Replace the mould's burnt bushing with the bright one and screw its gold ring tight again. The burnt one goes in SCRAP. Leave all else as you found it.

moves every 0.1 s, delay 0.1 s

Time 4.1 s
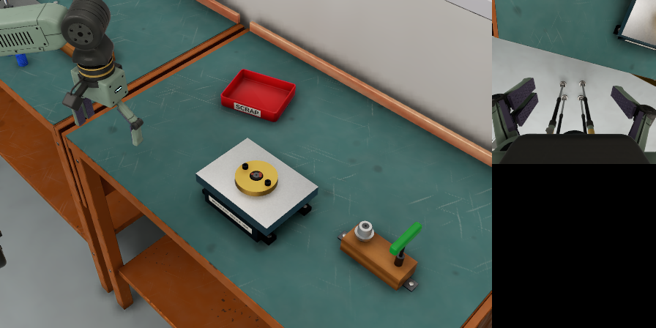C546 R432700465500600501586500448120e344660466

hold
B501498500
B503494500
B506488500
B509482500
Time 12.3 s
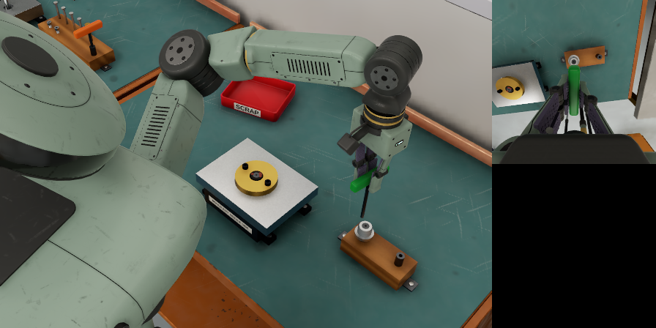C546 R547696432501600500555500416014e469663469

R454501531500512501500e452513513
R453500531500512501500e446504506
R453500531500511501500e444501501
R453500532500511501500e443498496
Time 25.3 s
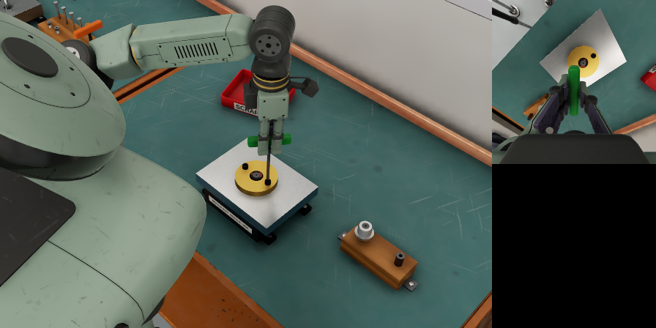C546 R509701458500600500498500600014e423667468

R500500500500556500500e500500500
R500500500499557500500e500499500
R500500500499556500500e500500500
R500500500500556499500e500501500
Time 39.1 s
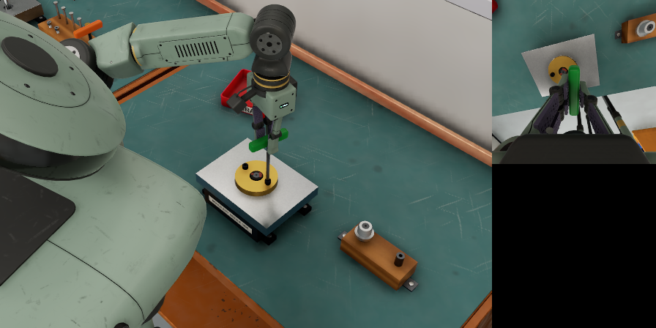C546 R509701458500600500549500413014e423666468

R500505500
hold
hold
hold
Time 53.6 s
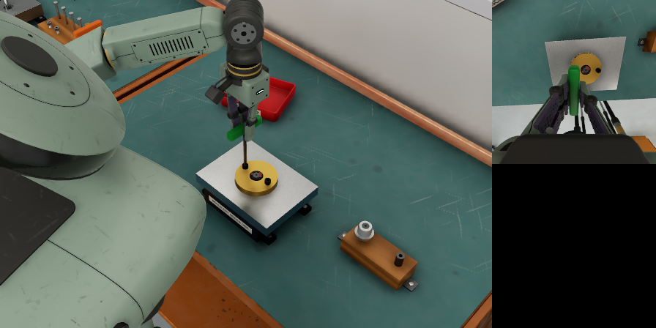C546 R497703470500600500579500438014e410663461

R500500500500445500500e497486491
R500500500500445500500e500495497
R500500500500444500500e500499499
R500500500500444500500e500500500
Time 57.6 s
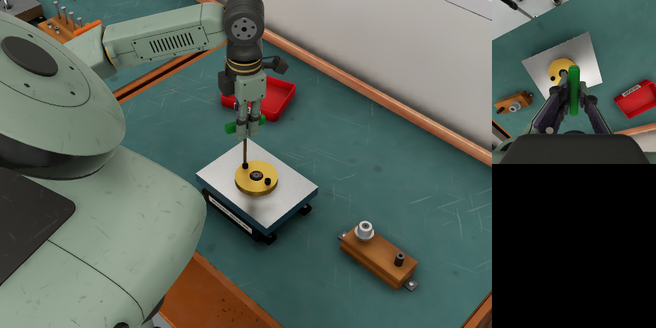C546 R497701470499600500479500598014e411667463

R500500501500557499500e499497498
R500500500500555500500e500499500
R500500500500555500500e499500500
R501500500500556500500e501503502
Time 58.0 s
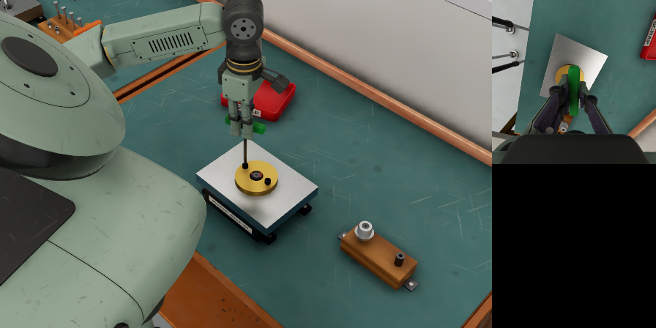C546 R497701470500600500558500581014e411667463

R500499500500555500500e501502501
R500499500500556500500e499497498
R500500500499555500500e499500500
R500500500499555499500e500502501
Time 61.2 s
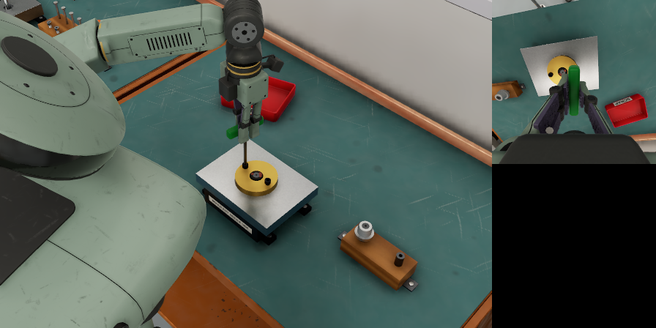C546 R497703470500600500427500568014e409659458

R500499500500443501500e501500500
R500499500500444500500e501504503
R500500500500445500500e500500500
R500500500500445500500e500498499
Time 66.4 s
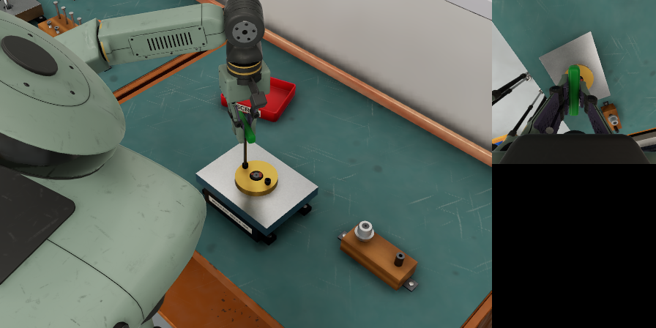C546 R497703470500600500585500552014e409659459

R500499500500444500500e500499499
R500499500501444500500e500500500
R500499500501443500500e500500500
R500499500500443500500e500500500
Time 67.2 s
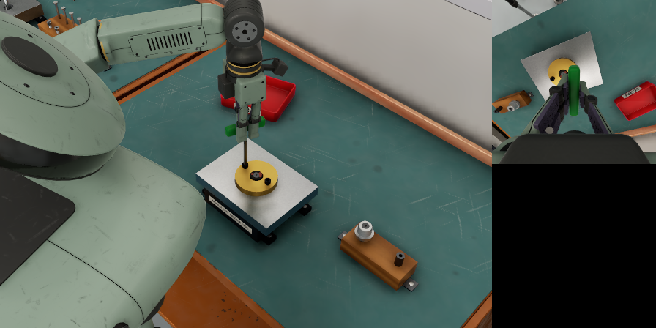C546 R497703470500600500442500581014e409659458

R500500500500444501500e501499500
R500500500500445500500e501500500
R500500499500445500500e501503502
R500499500500444500500e501499500
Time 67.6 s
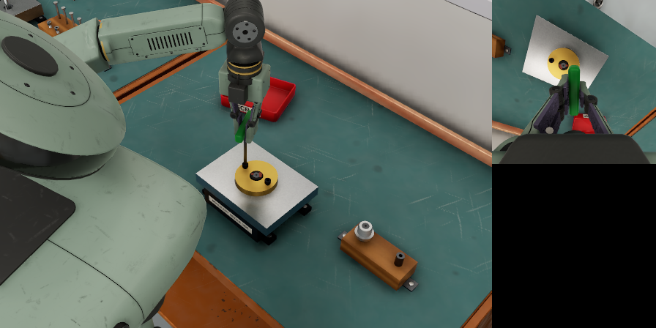C546 R497703470500600500401500514014e409659458

R501499500500444501500e501498500
R500499500500444501500e501501501
R500499500500445500500e500495497
R500500500500444500500e499495497
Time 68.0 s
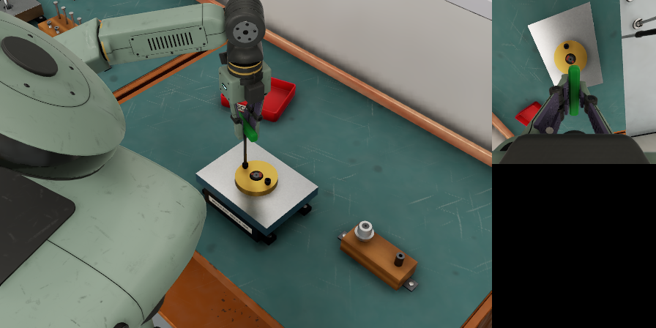C546 R497703470500600500422500437014e409658458

R500499500500447500500e500491494
R501496500500468500500
R500492500499491500500
R500493499500520500500
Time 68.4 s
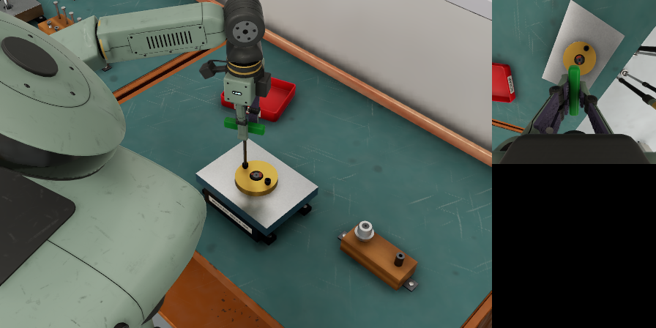C546 R497702470500600500472500404014e409655456

R500498500500543500500
R500500500500554500500
R500500500500555500500
R500500500500557499500e504519511
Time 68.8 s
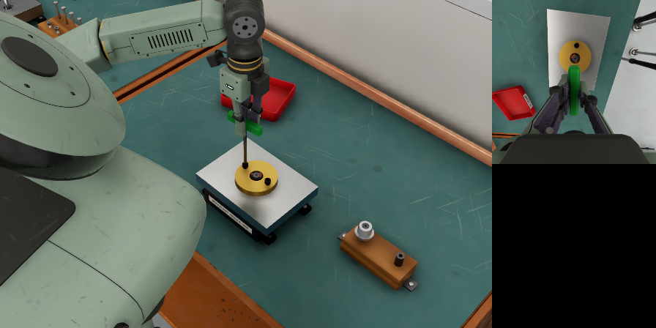C546 R497700470500600500422500438014e411664462

R500500500500556500500e502508505
R500500500500556500500e501501501
R500500500500556500500e500500500
R500500500500556499500e499499499
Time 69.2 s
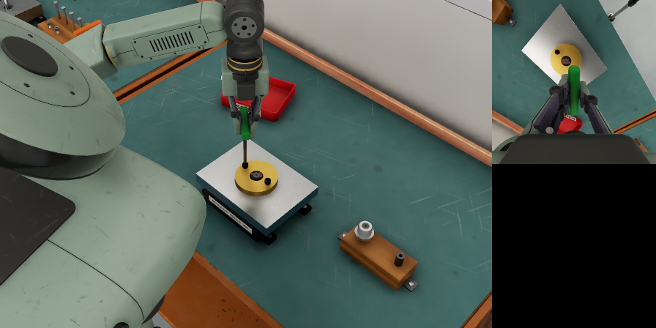C546 R497700469500600500400500504014e412667463

R500499500500555499500e499499499
R499499500500555500500e500500500
R500500500500556500500e500499500
R500500500500556500500e501499500
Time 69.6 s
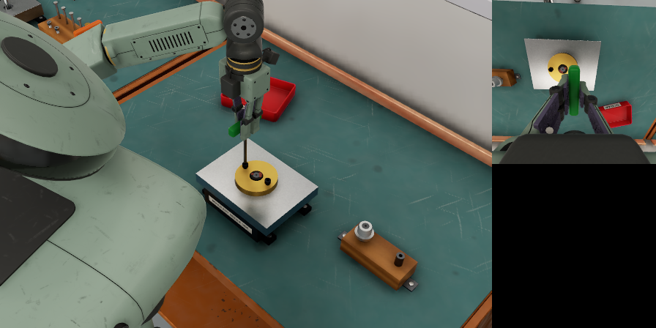C546 R497700470500600500443500582014e411666463

R500500500500556500500e500503501
R500500500500555499500e500501500
R500500501499555500500e499496498
R500499500500556500500e500500500
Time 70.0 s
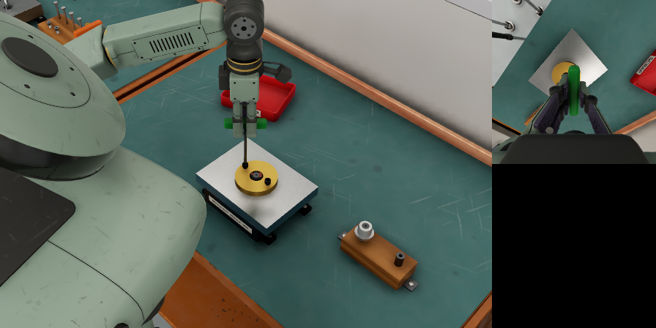C546 R497700470500600500521500598014e411666463

R500500500500556499500e500501500
R500500500500557499500e499499499
R500500500500556500500e499500500
R500500500500555500500e501499500
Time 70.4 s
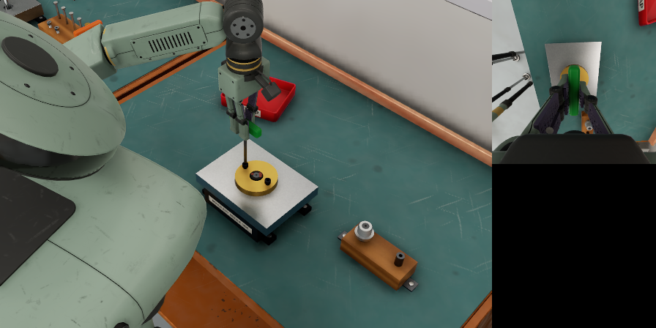C546 R497700470500600500586499551014e411667463

R501500500500556500500e501503502
R500499500500556500500e501501501
R500499500500555500500e499496498
R500499500500555500500e500499500
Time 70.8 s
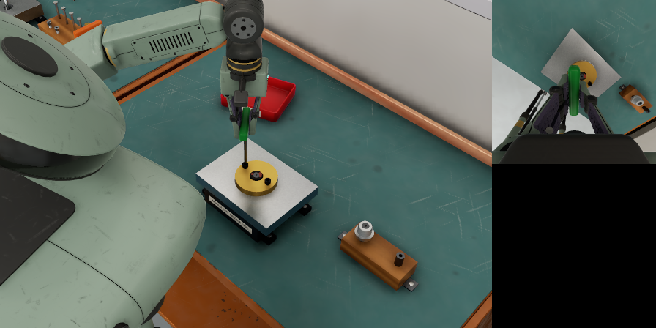C546 R497700470500600500596500472014e411666463

R500500500500552500500e500500500
R501502500500533500500
R500504500e499501500
R500505500e498501500
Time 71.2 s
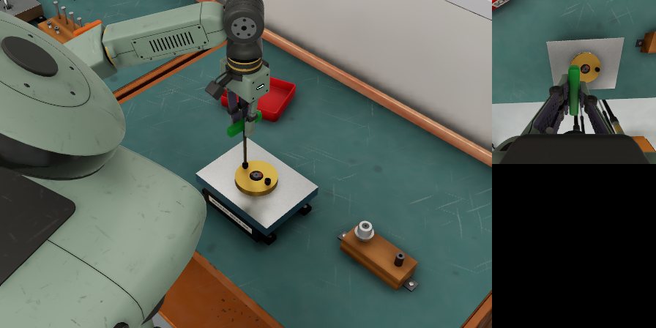C546 R497701470500600500563500422014e411667464

R500505500500500500500e498500499
R500503500e499502500
Re499502500
hold
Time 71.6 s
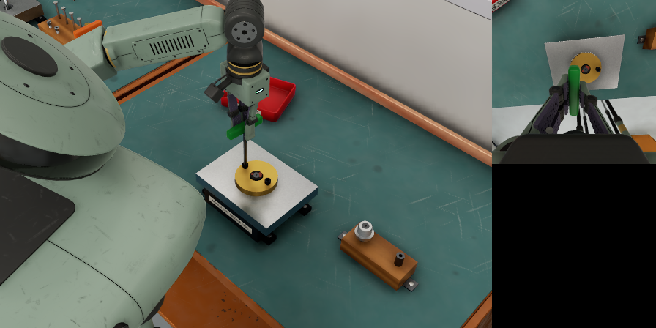C546 R497703470500600500563500422014e411667463

hold
R500499500500479500500
R500499500500457500500
R500499500500448500500e494473484
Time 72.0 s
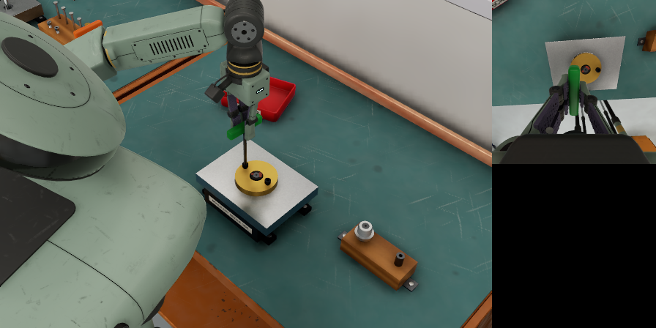C546 R497703470500600500577500437014e410664461

R500499500500448500500e497485491
R500499500500448500500e499493496
R500500500500447500500e499499499
R500500500500448500500e499500499
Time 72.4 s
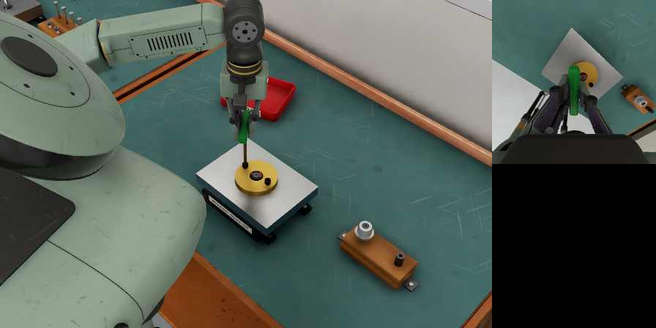C546 R497703470500600500600500508014e409659459

R500499500500447500500e499498498
R500499500500447500500e499500500
R500499500500447500500e500503502
R500500500500449500500e500500500
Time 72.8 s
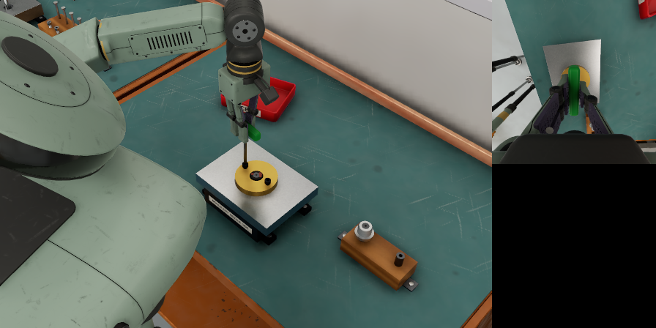C546 R497702470500600500566500575014e409659459

R500500500500448500500e500501500
R500500500501449500500e500499499
R500500500501447500500e500499499
R500500500500447500500e500503502
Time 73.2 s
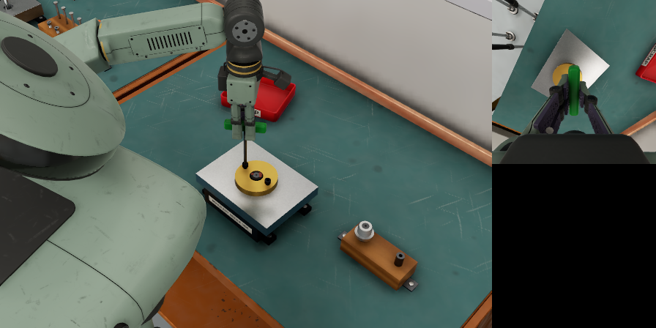C546 R497702470500600500505500600014e409659458

R500500500500447500500e500501500
R500500500500447500500e501499499
R500500500500449500500e500500500
R500500500500447500500e500496498
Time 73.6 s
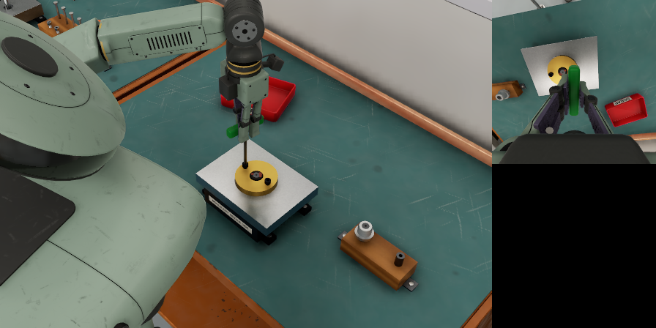C546 R497702470500600500427500568014e409659458

R500500500500448501500e501499500
R500500500500448501500e502504503
R500499500500449501500e501499500
R500499500500448500500e500500500
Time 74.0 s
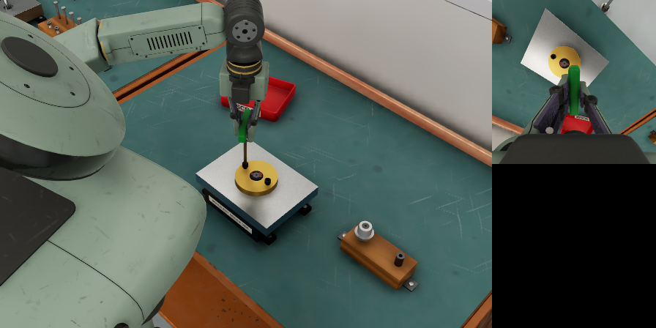C546 R497702470500600500400500508014e409659459

R500499500500447500500e500497498
R501500500500448500500e500498499
R500500500500448501500e501499500
R500500500500448501500e500496498
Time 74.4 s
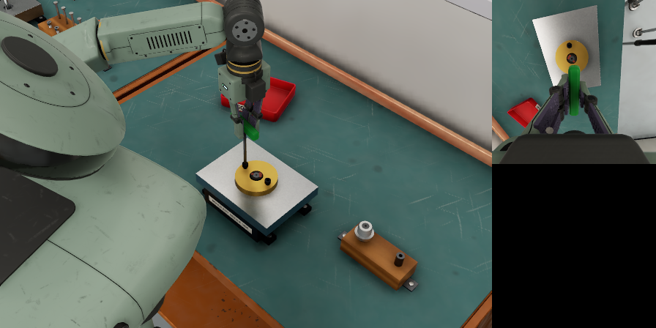C546 R497702470500600500430500429014e409658458

R500498500500452500500
R501491499500470500500
R502485498500492500500
R506486496500511500500e507502505
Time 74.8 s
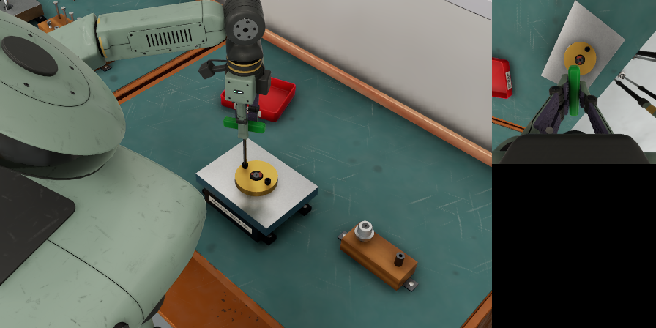C546 R497700469500600500477500403014e410653455

R511491492500524500500
R518497487500536500500
R523499484500546500500
R525500483500550500500
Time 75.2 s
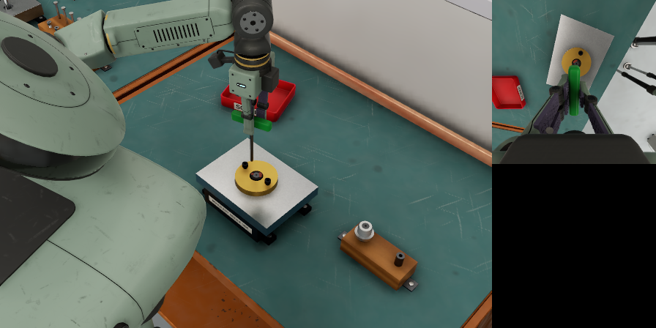C546 R503697465500600500440500420014e417657461

R525500482500552500500
R525500481500552499500
R525500481499552499500
R526500481499553500500
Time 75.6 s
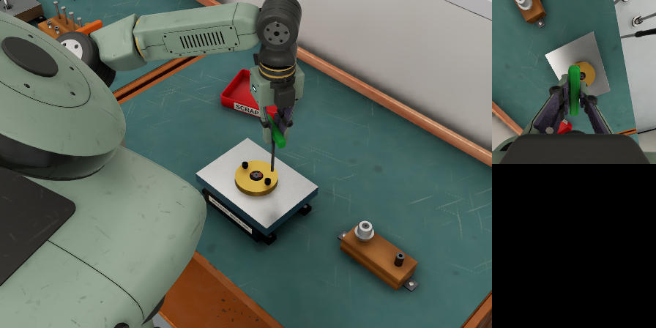C546 R514697457500600500401500485014e431664469

R525500482500552500500e530500506
R525500482500552499500e529498503
R525499481500553499500e529497502
R526500482500553499500e530500502
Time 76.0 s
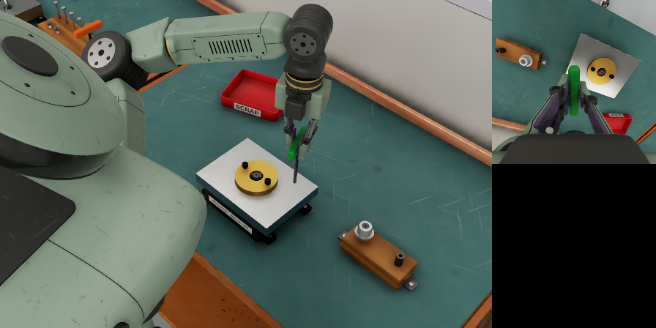C546 R525697450500600500418500558014e444665472

R526500482500553499500e533505503
R525500481499554500500e531501500
R525500482499552500500e531500498
R525500482500552499500e529498496
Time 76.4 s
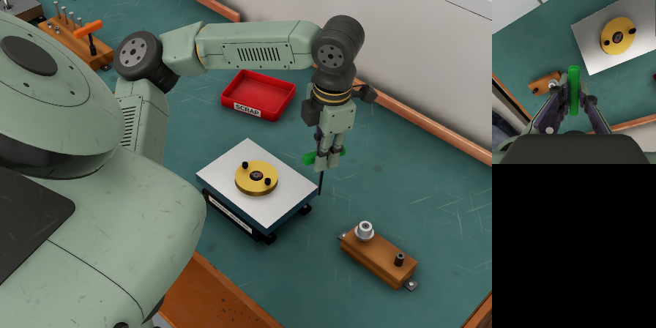C546 R536697442499600500483500599014e458665472

R525500482500552499500e529499495
R525499482500553499500e532504496
R526500481499554499500e530499493
R525500482499553499500e529500492
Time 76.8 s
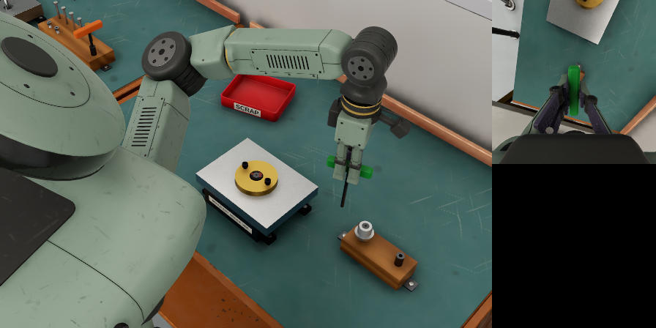C546 R547697434500600500557500582014e471665469

R525500481500553499500e531503491
R525500481500552499500e528499490
R525500482500553500500e529500489
R525499482500552499500e529504489
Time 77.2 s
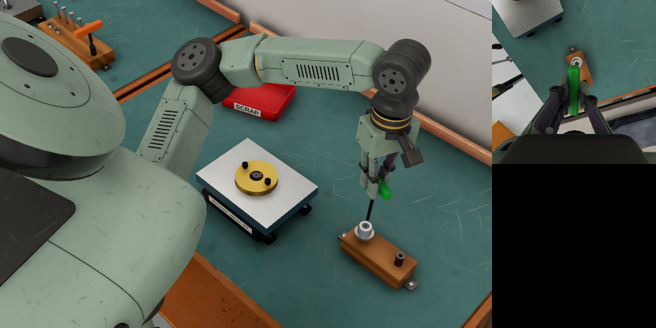C546 R556697427500600500596500527014e481665466

R525501482500551499500e525499487
R524504483500550499500e524501487
R520508485500544500500e523509490
R514517489499531500500e516514496
